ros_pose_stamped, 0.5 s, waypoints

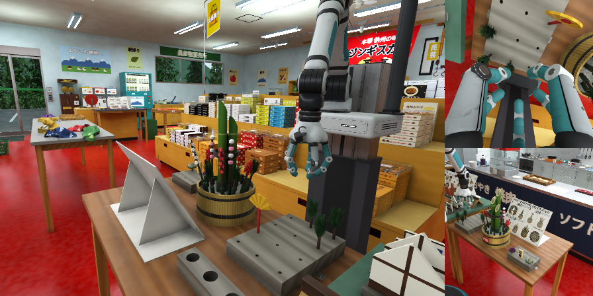R 469 168 971, -2 -1 -100, -56 -83 2, 54, tips 0 -35 147, 33 -11 147, 20 28 146, -21 28 147, -33 -11 147. Base. Camera 1084 579 1190, -58 -78 -22, -80 59 2
pose: {position: {x: 0.4687, y: 0.1682, z: 0.9714}, orientation: {x: 0.957, y: -0.291, z: -0.009, w: 0.009}}
gripper: {position: 0.0536}
thumb: {thumb_x: 0.0000, thumb_y: -0.0349, thumb_z: 0.1467}
index: {index_x: 0.0330, index_y: -0.0106, index_z: 0.1470}
middle: {middle_x: 0.0201, middle_y: 0.0278, middle_z: 0.1465}
ring: {ring_x: -0.0208, ring_y: 0.0283, ring_z: 0.1468}
little: {little_x: -0.0334, little_y: -0.0108, little_z: 0.1466}
base: {forward: 0.0000, left: 0.0000, turn_left: 0.000}

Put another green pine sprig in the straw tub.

pose: {position: {x: 0.4461, y: 0.1932, z: 0.9294}, orientation: {x: 0.951, y: -0.308, z: -0.002, w: 0.003}}
gripper: {position: 0.0537}
thumb: {thumb_x: 0.0000, thumb_y: -0.0350, thumb_z: 0.1466}
index: {index_x: 0.0331, index_y: -0.0106, index_z: 0.1469}
middle: {middle_x: 0.0201, middle_y: 0.0280, middle_z: 0.1464}
ring: {ring_x: -0.0209, ring_y: 0.0283, ring_z: 0.1468}
little: {little_x: -0.0329, little_y: -0.0110, little_z: 0.1465}
base: {forward: 0.0000, left: -0.0002, turn_left: 0.000}
